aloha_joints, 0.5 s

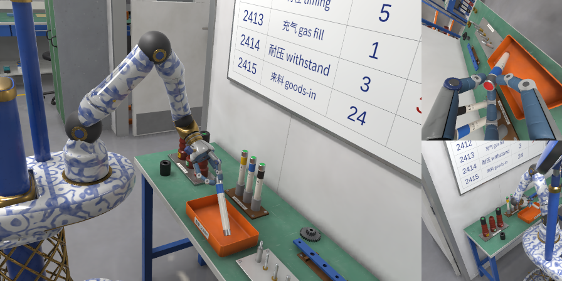R joints 26 34 30 130 -94 68 -25, 447 -201 176, 17 -80 -57, -13 56 -82, 20, tips 0 -20 146, 13 9 145, -16 9 146. Torso joints 582. Base. Camera -131 -1100 835, 46 77 -43, 87 -48 8
[0.461, 0.602, 0.521, 2.271, -1.647, 1.193, -0.429, 0.14, 0.000, -0.020, 0.146, 0.013, 0.009, 0.145, -0.016, 0.009, 0.146, 0.582, 0.000, 0.000, 0.000]

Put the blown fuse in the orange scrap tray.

[0.455, 0.728, 0.506, 2.241, -1.679, 1.125, -0.357, 0.03, -0.001, -0.007, 0.140, 0.008, 0.005, 0.143, -0.004, -0.002, 0.138, 0.582, 0.000, 0.000, 0.000]
